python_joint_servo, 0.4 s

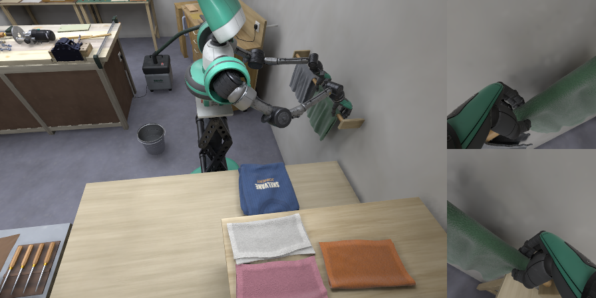R joints 52 13 -31 64 18 -70 23, 669 -161 314, 3 -1 -100, 100 -1 3, 17, tips 15 26 125, 21 58 126, 4 58 126, -12 58 121, -28 58 110. L joints 57 6 -39 57 17 -68 30, 674 75 318, 4 0 -100, -100 1 -4, 21, tips 15 -26 125, 21 -63 126, 4 -63 127, -13 -61 122, -28 -59 110. Torso joints 455. Base. Camera -136 -1001 1126, 11 63 -77, 99 -15 2
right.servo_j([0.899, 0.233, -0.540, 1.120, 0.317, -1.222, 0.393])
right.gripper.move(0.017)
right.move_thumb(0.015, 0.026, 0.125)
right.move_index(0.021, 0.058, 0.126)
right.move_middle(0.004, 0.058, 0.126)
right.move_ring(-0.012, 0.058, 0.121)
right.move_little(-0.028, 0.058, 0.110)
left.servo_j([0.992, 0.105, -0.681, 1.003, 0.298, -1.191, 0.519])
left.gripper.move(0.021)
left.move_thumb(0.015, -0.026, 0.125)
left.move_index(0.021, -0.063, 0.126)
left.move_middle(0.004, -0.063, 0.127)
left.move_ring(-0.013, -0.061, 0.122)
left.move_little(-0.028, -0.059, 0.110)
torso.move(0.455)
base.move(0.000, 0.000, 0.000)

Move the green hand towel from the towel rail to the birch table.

right.servo_j([0.891, 0.242, -0.537, 1.155, 0.314, -1.245, 0.406])
right.gripper.move(0.002)
right.move_thumb(0.016, 0.044, 0.120)
right.move_index(0.021, 0.048, 0.123)
right.move_middle(0.004, 0.052, 0.123)
right.move_ring(-0.013, 0.056, 0.121)
right.move_little(-0.027, 0.053, 0.109)
left.servo_j([0.985, 0.114, -0.679, 1.036, 0.294, -1.212, 0.529])
left.gripper.move(0.007)
left.move_thumb(0.016, -0.043, 0.121)
left.move_index(0.021, -0.054, 0.123)
left.move_middle(0.005, -0.056, 0.124)
left.move_ring(-0.013, -0.060, 0.121)
left.move_little(-0.028, -0.057, 0.109)
